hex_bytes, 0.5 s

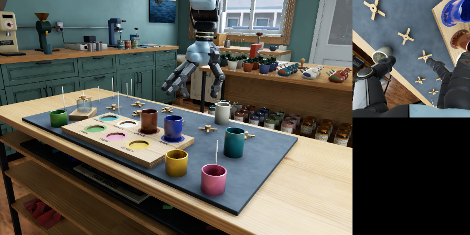R 91 221 931, -2 100 -1, -96 -3 -28, 80, tips 0 -53 175, 30 122 159, 0 50 178, -30 124 157. Camera 365, 1 32 95, 100 -3 0

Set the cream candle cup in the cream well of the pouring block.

7063B38A78097EC7E378C800800800800800800800800800800800800
